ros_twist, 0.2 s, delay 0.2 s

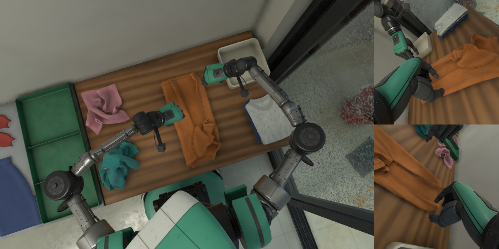R 577 -284 114, 20 0 -98, 11 99 2, 17, tips 15 24 124, 15 69 125, 6 44 74, -10 40 66, -21 39 59. L 459 -85 141, 8 -1 -100, -14 99 -2, 17, tips 15 -24 125, 16 -69 126, 6 -44 74, -10 -40 66, -22 -39 59. Base. Camera 262 -72 1164, 16 -5 -99, -31 -95 0

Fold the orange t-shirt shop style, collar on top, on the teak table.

right_twist: {linear: {x: 0.059, y: 0.063, z: -0.059}, angular: {x: -0.01, y: -0.11, z: 0.07}}
right_gripper: {position: 0.017}
right_thumb: {thumb_x: 0.000, thumb_y: 0.000, thumb_z: 0.000}
right_index: {index_x: 0.000, index_y: 0.000, index_z: 0.000}
right_middle: {middle_x: 0.000, middle_y: 0.000, middle_z: 0.000}
right_ring: {ring_x: 0.000, ring_y: 0.000, ring_z: 0.000}
right_little: {little_x: 0.000, little_y: 0.000, little_z: 0.000}
left_twist: {linear: {x: -0.073, y: -0.178, z: -0.067}, angular: {x: 0.01, y: 0.13, z: -0.07}}
left_gripper: {position: 0.017}
left_thumb: {thumb_x: 0.000, thumb_y: 0.000, thumb_z: 0.000}
left_index: {index_x: 0.000, index_y: 0.000, index_z: 0.000}
left_middle: {middle_x: 0.000, middle_y: 0.000, middle_z: 0.000}
left_ring: {ring_x: 0.000, ring_y: 0.000, ring_z: 0.000}
left_little: {little_x: 0.000, little_y: 0.000, little_z: 0.000}
cmd_vel: {linear: {x: 0.000, y: 0.000}, angular: {z: 0.00}}
